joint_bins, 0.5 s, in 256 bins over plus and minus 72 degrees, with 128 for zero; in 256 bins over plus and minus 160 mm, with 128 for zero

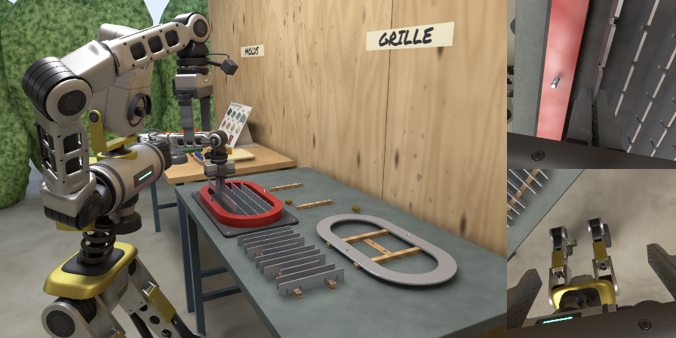R joints 160 28 -115 88 -31 107 -126, 315 -131 423, 0 0 -100, 0 -100 0, 110. L joints 95 123 -91 133 -90 94 132, 191 455 77, 0 0 -100, 84 54 0, 3. Torso joints 346. Base. Camera 589 -948 569, -18 95 -27, 98 18 -4

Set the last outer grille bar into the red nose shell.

128 128 128 128 128 128 128 255 128 129 122 128 124 124 127 0 128 128 128 128
